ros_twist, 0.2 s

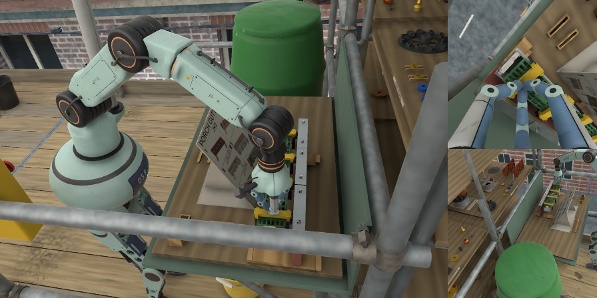R 567 -222 202, -1 0 -100, -24 97 0, 3, tips 0 -9 146, 8 5 146, -8 5 146. Base. Camera 620 -771 879, -21 73 -65, 98 18 -11

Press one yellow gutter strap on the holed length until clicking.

twist: {linear: {x: 0.002, y: 0.004, z: -0.051}, angular: {x: 0.01, y: -0.06, z: 0.04}}
gripper: {position: 0.004}
thumb: {thumb_x: 0.000, thumb_y: 0.000, thumb_z: 0.000}
index: {index_x: 0.000, index_y: 0.000, index_z: 0.000}
middle: {middle_x: 0.000, middle_y: 0.000, middle_z: 0.000}
cmd_vel: {linear: {x: 0.000, y: 0.000}, angular: {z: 0.00}}
